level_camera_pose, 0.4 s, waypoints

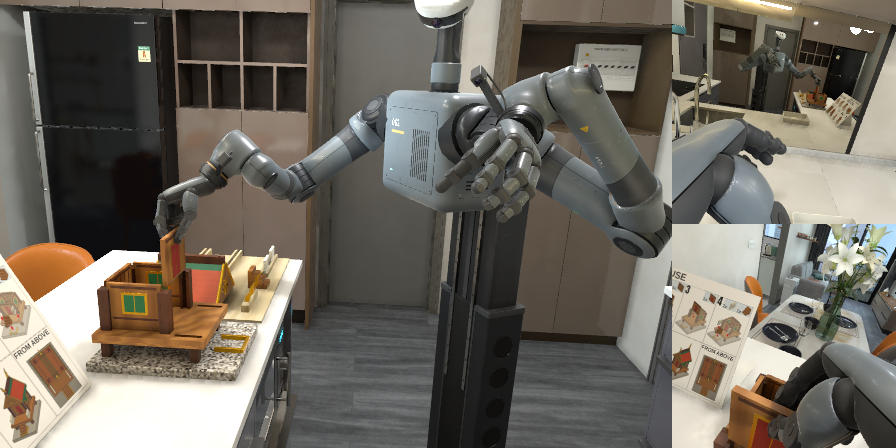R -319 322 1032, -6 91 -40, -100 -5 3, 1, tips 17 38 123, 24 57 125, 6 56 125, -14 43 56. L 167 131 663, -71 66 -25, -23 13 97, 96, tips 17 13 122, 29 -106 123, 6 -107 125, -18 -107 121. Base. Camera 1493, 1 27 96, 100 -3 0
R420580508494591460400495503001t500500500i500500500m500500500r500500500 L542533416429566475477513597096t500500500i500500500m500500500r500500500 B500500500

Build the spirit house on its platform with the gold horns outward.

R420583508494591460400495503000t505533484i499482492m500483490
